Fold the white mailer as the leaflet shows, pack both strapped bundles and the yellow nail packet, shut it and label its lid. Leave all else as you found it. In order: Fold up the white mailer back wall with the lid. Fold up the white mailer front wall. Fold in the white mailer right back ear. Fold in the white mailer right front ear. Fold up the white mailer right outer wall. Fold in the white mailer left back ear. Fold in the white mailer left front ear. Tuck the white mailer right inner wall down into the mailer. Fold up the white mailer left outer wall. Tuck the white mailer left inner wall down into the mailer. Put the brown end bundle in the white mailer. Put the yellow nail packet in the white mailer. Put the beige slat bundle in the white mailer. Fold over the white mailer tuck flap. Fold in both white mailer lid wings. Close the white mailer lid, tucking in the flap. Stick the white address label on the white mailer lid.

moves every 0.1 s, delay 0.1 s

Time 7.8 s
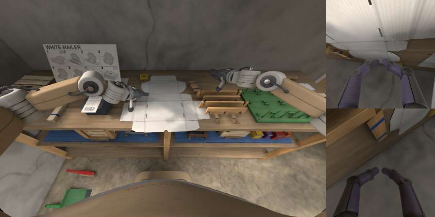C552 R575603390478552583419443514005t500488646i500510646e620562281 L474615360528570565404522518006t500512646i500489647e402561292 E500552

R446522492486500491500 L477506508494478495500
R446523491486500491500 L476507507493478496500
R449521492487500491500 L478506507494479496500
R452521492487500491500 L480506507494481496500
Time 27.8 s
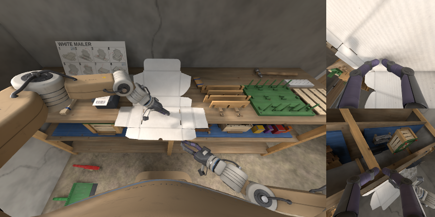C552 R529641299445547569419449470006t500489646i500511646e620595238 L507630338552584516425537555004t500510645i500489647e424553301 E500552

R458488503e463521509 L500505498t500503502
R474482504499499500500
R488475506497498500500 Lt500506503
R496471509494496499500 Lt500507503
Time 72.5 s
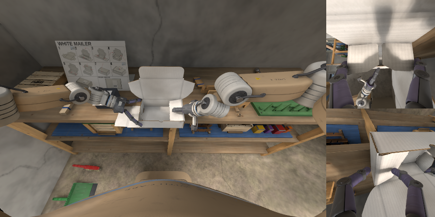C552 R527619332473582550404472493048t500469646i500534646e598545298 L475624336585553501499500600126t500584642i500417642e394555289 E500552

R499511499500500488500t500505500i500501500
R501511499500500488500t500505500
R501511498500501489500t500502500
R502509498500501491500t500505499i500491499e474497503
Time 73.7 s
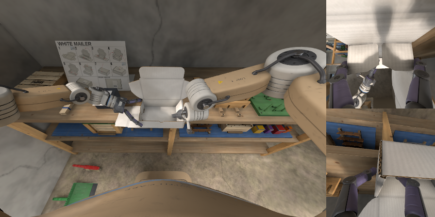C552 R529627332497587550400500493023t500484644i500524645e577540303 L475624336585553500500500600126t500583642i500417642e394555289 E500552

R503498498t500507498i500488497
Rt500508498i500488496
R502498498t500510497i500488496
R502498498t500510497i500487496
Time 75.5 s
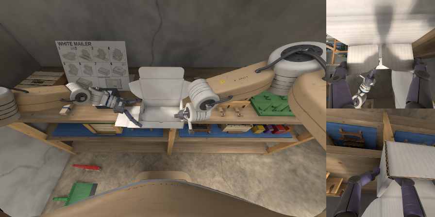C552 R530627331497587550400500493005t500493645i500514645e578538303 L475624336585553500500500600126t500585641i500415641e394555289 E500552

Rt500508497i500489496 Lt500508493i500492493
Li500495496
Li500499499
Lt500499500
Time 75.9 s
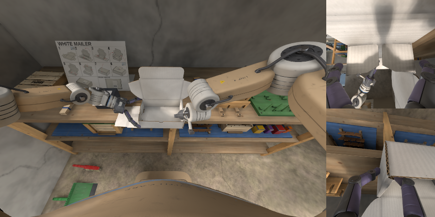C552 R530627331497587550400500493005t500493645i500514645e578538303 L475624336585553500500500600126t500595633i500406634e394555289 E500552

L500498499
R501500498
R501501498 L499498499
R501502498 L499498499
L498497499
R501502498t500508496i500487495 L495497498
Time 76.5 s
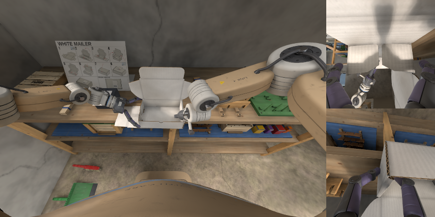C552 R531628331497587550400500493005t500493645i500514645e578539303 L475624336585553500500500600126t500593633i500407634e394555289 E500552

Rt500510495i500484493 L491497498
R501502498t500512494i500481492 L485496497
Rt500514493i500479490 L480496496500499500500
R501502498t500516492i500476489 L476495495500498500500
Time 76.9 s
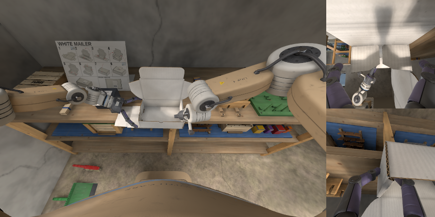C552 R531628331497586550400500493004t500493645i500514645e578539303 L471623335585553500500500600126t500593633i500407634e391554287 E500552

Rt500517490i500473486 L476495495500498500500
L481496497
Rt500517491 L489497497
hold
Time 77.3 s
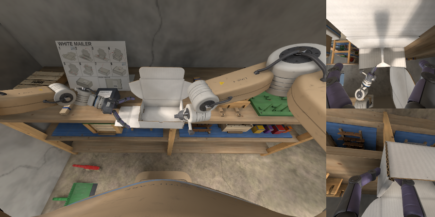C552 R531628331497586550400500493003t500494644i500514645e578539303 L461622334585553503497500600126t500593633i500407634e386552283 E500552

hold
L501499499
hold
L501497498499499500500t500495505i500508506
L503490494496496498500t500490508i500513509
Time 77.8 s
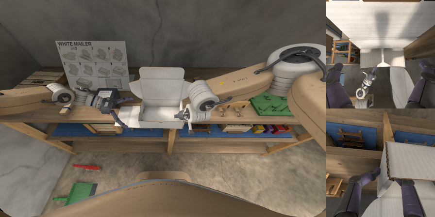C552 R531628331497586550400500493003t500494644i500514645e578539303 L460622334585553502497500600126t500593633i500407634e385552283 E500552

L506481489492492496500t500490508i500511508
R500502498 L512471485487487494500t500488508i500513508
L521465485482484492500t500489506i500512505
L532464491478484490500t500489504i500513504
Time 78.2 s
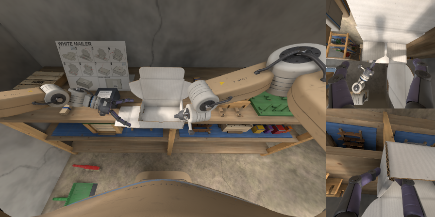C552 R531628331497586550400500493003t500494644i500513645e578539303 L462616331587550506487511599126t500582642i500419643e381551278 E500552

L540469498477485489500t500492502i500511502
L548473504476486489500t500494501i500514501
L551479507476487489500i500513500e520511518
L554484509476488489500t500495500i500512500
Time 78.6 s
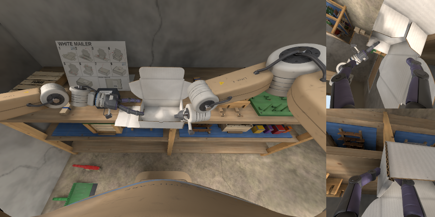C552 R531628331497586550400500494003t500494644i500513645e578539303 L478603330591540512470544585119t500570646i500434647e381554278 E500552

L555489510477489489500t500490500i500510500
L556493511478490489500t500490500i500505500
L558495512478490489500t500491499i500504500
L557497512479491489500t500492499
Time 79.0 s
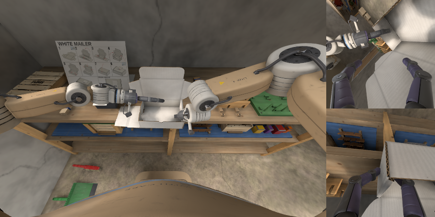C552 R530628331497586550400500494003t500494644i500513645e577539303 L500598334594530514468573560096t500560647i500447647e393561286 E500552

L556499511481492490500t500501500i500507500
L551503510485493491500t500489501i500524498e546518512
L543506508489495493500t500497500i500499500e541515508
L531510505493497496500
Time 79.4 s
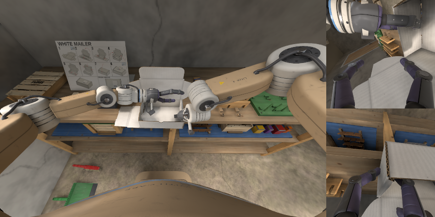C552 R530628331497586550400500494003t500494644i500513645e577539303 L524598340596519518476591533073t500551647i500461646e414571293 E500552

L522513502496498498500
L511514501
L504516499500499500500
L499515499
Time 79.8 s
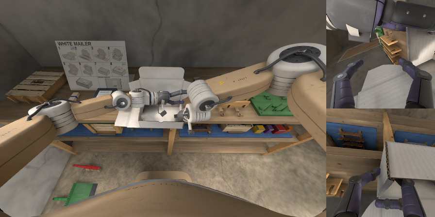C552 R530628331497586550400500494003t500494644i500513645e577539303 L532602341597517519478594527085t500551646i500450647e421574293 E500552

L498516498
L499518498t500508500
L500517497t500514500
L500514496t500521500
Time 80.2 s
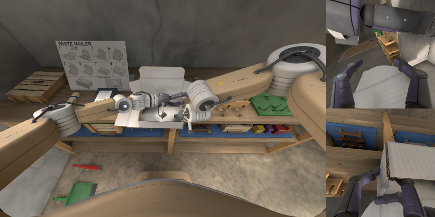C552 R531628331497586550400500494003t500494644i500513645e577539303 L532606342597516520478593529071t500537645i500449647e423576292 E500552

Lt500526500
Lt500530499
L501508496t500533498
L501501496t500536497
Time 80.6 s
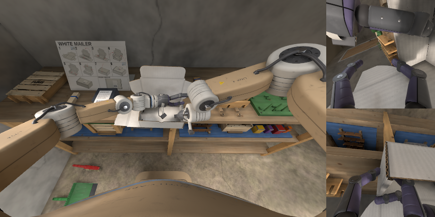C552 R531628332497586550400500494003t500494644i500513645e577539303 L531607342597516520478593529069t500535645i500449647e423577292 E500552

L502492496t500538496
L502485497t500536495
L501482498t500530494
L499484500
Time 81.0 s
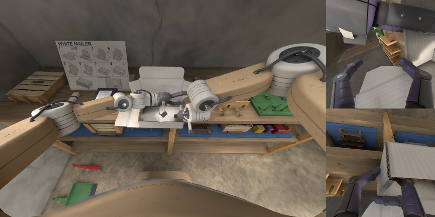C552 R530628332497586550400500494003t500494644i500514645e577539303 L532602341597517519478593528091t500557646i500449647e421574293 E500552

L497488500t500511496
L497493500t500502499
Lt500495501
Lt500485503
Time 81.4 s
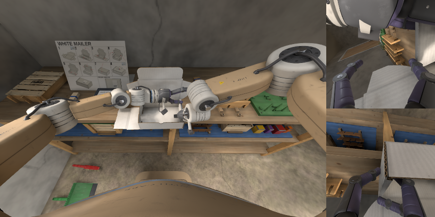C552 R530628331496586550400500493003t500495644i500514645e577539303 L532598341597517519478594527108t500574642i500449647e420573293 E500552

Lt500481504
Lt500484503
hold
hold
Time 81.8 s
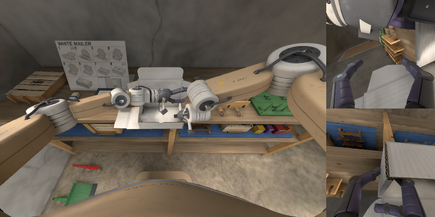C552 R530628331496586550400500493003t500495644i500514645e577539303 L532598341597517519478594527090t500555646i500449647e420572293 E500552

L500499498
Lt500499500
hold
hold
R500499499500500500500
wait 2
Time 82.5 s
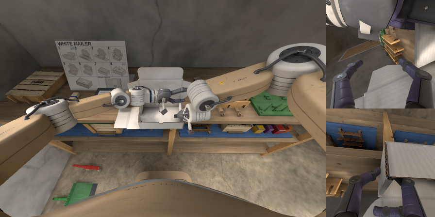C552 R530628331496586550400500493003t500494644i500514645e577539303 L532598341597518519478594527086t500552646i500449647e420572293 E500552

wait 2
R501500498t500509496i500484493 L497497499t500490500i500511500
R502501497t500501500i500498500 L493496499t500488500i500512500
Rt500498500i500502500 L486493498500499500500i500512500
Rt500496500i500503500 L481491498t500495500i500512500
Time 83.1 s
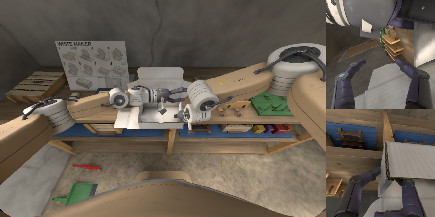C552 R530628331496586550400500493006t500494645i500516646e577539303 L530597341597518519478594527067t500542646i500458647e419572293 E500552

Rt500486500i500508500 L478489498500499500500t500497500i500512500
R500499499t500472501i500523500 L477489498t500489500i500512500
R500497499t500472501i500525500 L475489497501499501500t500488500i500512500
R500495499i500515501 L473491495502499502500t500488500i500512500
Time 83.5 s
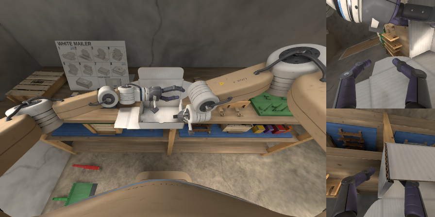C552 R530628331496587550400500493040t500473646i500530646e577539303 L521593340596518521477594527046t500534646i500472647e410571291 E500552

R500489499i500505500 L471495491506499504500t500488500i500512500
R499484500500499499500 L466499486510500508500t500488500i500512500
R499477501i500499500e497479500 L461504480515500512500t500487500i500506500
R498473502500499499500e494471498 L457508475518500516500t500494500i500505500
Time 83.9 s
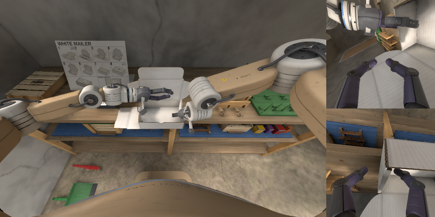C552 R530624331497587550400500493062t500461646i500539646e578537303 L508592336594523524469588536017t500518646i500485647e398567287 E500552

R495470502499499499500e494472497 L455511471520499517500t500497500i500501500
R491472501e493479497 L455513471520499517500t500494497i500512496
R483475502498498500500e485476495 L455515470520498517500t500499499i500502499
R476480502497497500500e481479495 L456515471519496515500t500493498i500510496
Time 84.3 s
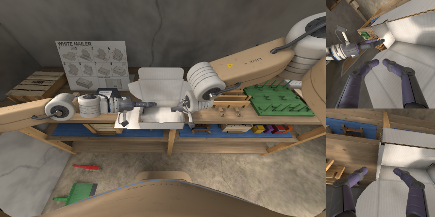C552 R528613332497587549400501491062t500461646i500539646e575526302 L489598326586537535450565557002t500511645i500492645e382562276 E500552

R468485502495497501500e477488496 L456518470518494514500t500501502i500496502
R464490502494497501500 L458519471518493513500
R469500502494496501500 L464524472518492511500i500495502
R475510501494496501500 L468529472518490511500t500501500
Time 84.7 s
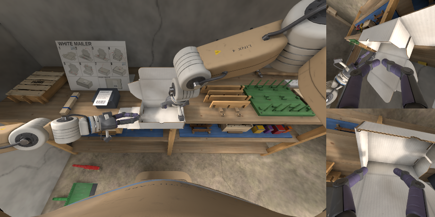C552 R514608334495590542401500487062t500461646i500539646e567520300 L471605315575541552434538565004t500511646i500491646e370560259 E500552

R486522501494497500500 L473535472519488511500
R495530502495497499500 L477539474518486511500
R502537502496498499500 L481543480517484509500e520550481
R505540501497498499500 L485543488516482507500
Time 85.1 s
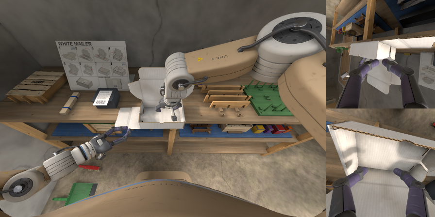C552 R509618335494594535402500482062t500461646i500539646e561527301 L460620305558536573420512558006t500511646i500489647e369569245 E500552

R505534500 L492539500513483504500
R503524500499499500500 L497533510509485502500
R501513499 L502524519505489500500
R501506499 L504518522503492499500
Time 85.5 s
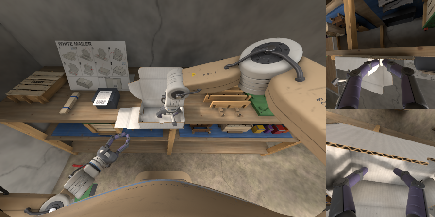C552 R510631335494595532402500481061t500461646i500538646e559536302 L455635306539526588409500541006t500511646i500489647e381589240 E500552

Ri500501501 L503510525
Rt500500501 L502503524
L502494519499502500500
L502487513499504501500
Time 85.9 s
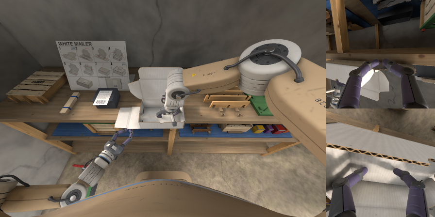C552 R510631335493595532402500481061t500461646i500538646e559537302 L456639316535524590407500536006t500511646i500489647e387594243 E500552

Ri500502502 L501481509497508502500
Rt500499501 L502477507495512502500
L504475507493514503500
L506476506492514505500
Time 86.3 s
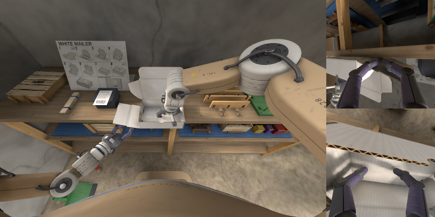C552 R510631336493594532402500481061t500461646i500538646e560537302 L457632320547531582413500550007t500511646i500488647e378583249 E500552

L506480505492512505500
L505486502494508504500
Ri500503501 L504491501i500501500
L503495500499502500500
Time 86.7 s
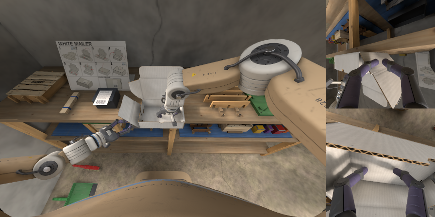C552 R510631336493594532402500481061t500461646i500538647e560537302 L459627321554541574420499560006t500511646i500489647e373574253 E500552

Li500501499
hold
Rt500498500 L501497500t500506500i500495499
Ri500503501 L501496501499499501500t500518500i500480500
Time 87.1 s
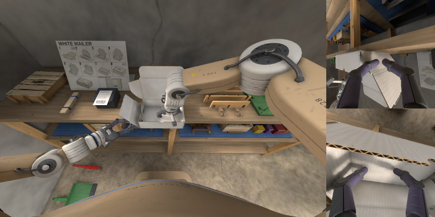C552 R510631336494594532402500481061t500461646i500538646e560537302 L459626321555540573420500560006t500512646i500489646e373573253 E500552

L501493503498499501500t500527500i500466499
Ri500504501 L501489506497498502500i500464499e498490509
L500485508495498503500i500470497
R502505498 L500483510494497504500i500479497
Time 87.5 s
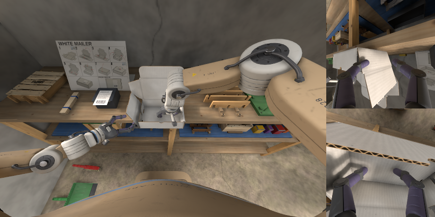C552 R510631336493594532402499481061t500461646i500538646e560537302 L458623324552545572419500559065t500538646i500457645e373570255 E500552

L500482511494497504500i500487498
L502481511494496504500i500494500
Ri500505502 L503481510493496504500i500499501
L507483509492495504500i500503502
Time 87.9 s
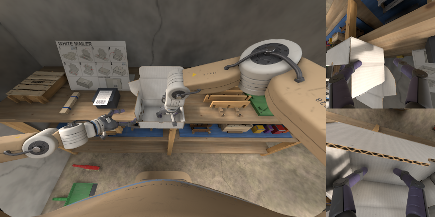C552 R510631336493594532402499481061t500461646i500538646e560537302 L458616328546554571416500554076t500539646i500447644e373564261 E500552

L510484508492494505500i500506502
L512485509491494505500i500507502
L513485509491493505500i500506502
Ri500506501 L512487508490492504500i500505502
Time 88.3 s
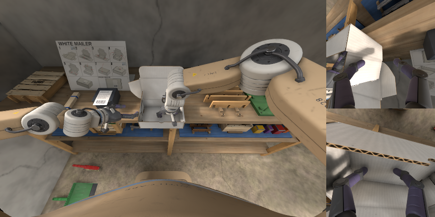C552 R510631336493594532402499481061t500461646i500538647e560537302 L462611332537564567412501548066t500539646i500457646e380556276 E500552

L511489506490491502500i500504501
L510494503489490499500
Rt500497501 L510498501488489495500i500501500
L510501499487488492500
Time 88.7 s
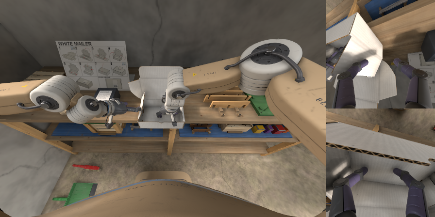C552 R510631335493594532402499481061t500461646i500538647e560537302 L465608333531572563408507537060t500540646i500463647e388549286 E500552

Ri500506501 L510502497487488490500i500498500
L511502497487488490500i500495500
L511502497488488490500
Ri500507501 L512505497490490490500i500491501
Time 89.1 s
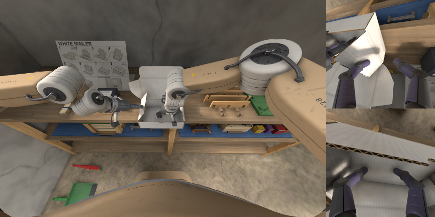C552 R510631335493594532402500481061t500461646i500538646e560537302 L468609333531578555405524519056t500540646i500467646e393547290 E500552

L512509497492492491500i500490501
L512513498494496492500i500489501
L512515498497498493500
L510513499i500491500
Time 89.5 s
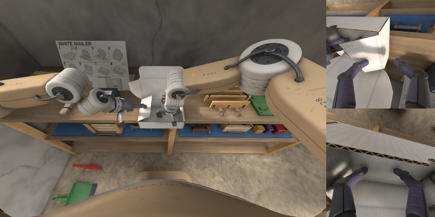C552 R510631335494594532402500481061t500461646i500539646e559537302 L472613332535579550407537507061t500540646i500462647e394550290 E500552

Rt500496500 L507509499500500498500
Ri500507501 L504504499
L501501499500500499500i500498500e498499499
Li500501500
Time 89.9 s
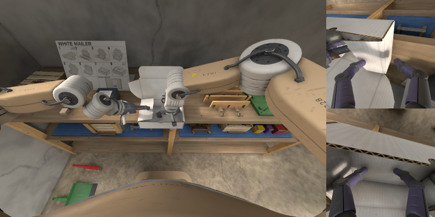C552 R510631335493594532402499481061t500461646i500539646e559537302 L474616332538578550409540507067t500540646i500456647e394554289 E500552

L501499499
Ri500508502 Lt500495500i500503500
L502500499500500502500i500505500
L503502499500500505500t500495500
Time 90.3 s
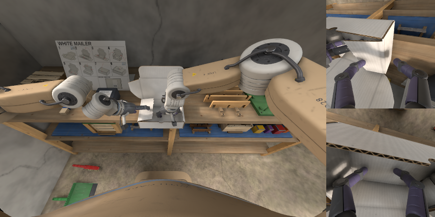C552 R510631335493594532402499481061t500461646i500539646e559537302 L474616332538577550409541507065t500537646i500456646e394553289 E500552

L504505498500500508500t500495500i500505500
L505507498500500511500t500495500i500505500
L505509498500501513500t500495500i500505500
L505510499500500513500t500495500i500505500
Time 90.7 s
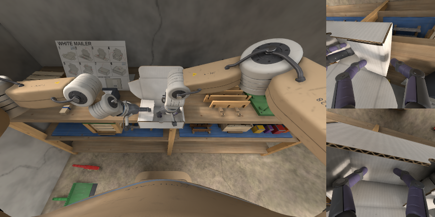C552 R510631335493594532402499481062t500460646i500538647e560537302 L475618332529581550405530507055t500531646i500459646e400552294 E500552

Ri500509501 L504511499500500513500t500495500i500505500e534490515
L502510499500500512500t500495500i500500501e533488512
L500510499500500512500t500495500i500499500e529488511
Rt500496501 L499510499500500510500t500495500e527491507
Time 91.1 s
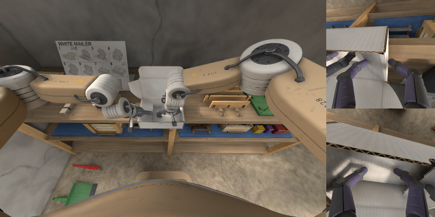C552 R510631335493594532402499481062t500461646i500539647e559537302 L476623332515585550401513507047t500525646i500461647e413549299 E500552

L499508499500500509500t500495500e523492506
L498506499500500507500t500495500e519495503
L498504499500500505500t500495500e513495502
L497503498500500504500t500495498i500510499e508495502
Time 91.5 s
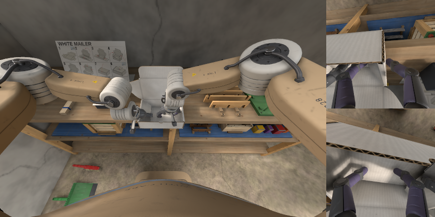C552 R510631335493594532402499481062t500461646i500539647e559537302 L474627332505586550400502507042t500519646i500460646e423545302 E500552

L497501498t500497498e505494501
L497500498t500496498i500512499e503493500
L497499498t500497499i500509499e501492500
L497498498e500492500
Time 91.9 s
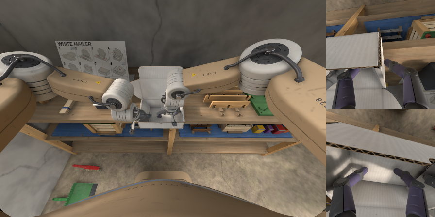C552 R510631335493594532402499481062t500461646i500539647e559537302 L473627331504586550400500507033t500514644i500465646e425542302 E500552

L497498498t500497500i500508499e499493500
L497497498e498494500
Le499495500
L498498499t500497500i500509499
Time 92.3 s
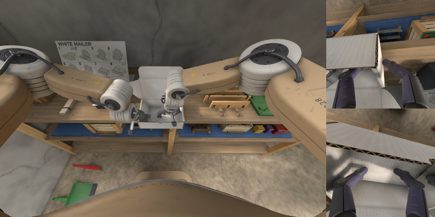C552 R510631335493594532402499481062t500461646i500539647e559537302 L472627331504586550400500507029t500512644i500466646e425540302 E500552

L498498499t500497499i500511498
Lt500496499i500512498
Lt500495498i500514497
R500499499500500500500t500495500 L500499499t500495498i500514497
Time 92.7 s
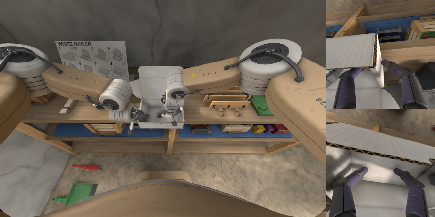C552 R510631335493594532402499481062t500461646i500539647e559537302 L472627331504586550400500507022t500509644i500470646e424539302 E500552

Lt500494498i500515497
Rt500498500 Lt500493497i500515496
Rt500503500i500503500 Lt500491497i500516496
Rt500504500 Lt500490496i500517495
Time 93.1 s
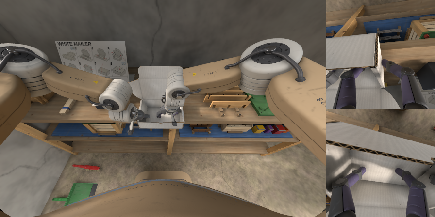C552 R510631335493594532402499481071t500456646i500543647e559537301 L472627331504586550400500507019t500508644i500472646e424539302 E500552

Ri500501500 Lt500489496i500519495
Rt500501500i500503500 Lt500488495i500520494
Rt500510498i500486498
R501501498t500521495i500469493
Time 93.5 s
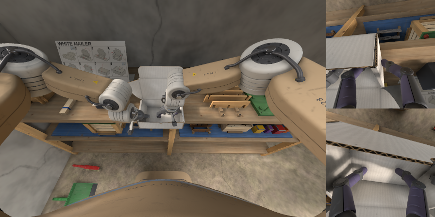C552 R510631335493594532402499481067t500460646i500543647e559537301 L472627331504586550400500507018t500507644i500473646e424539302 E500552

R501505498500500499500t500531491i500454485 L500498499
R501505499t500491501i500507501
R500503498t500478504
Rt500470506
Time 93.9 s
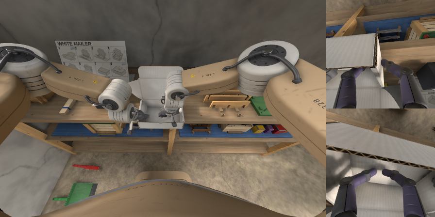C552 R509632335494594532402500481021t500480641i500517642e559538301 L472627331504586550400500507018t500507644i500473646e424539302 E500552

R501500499t500474504i500521504
Rt500479502i500518502
Rt500485501i500516502
Rt500494500i500515501
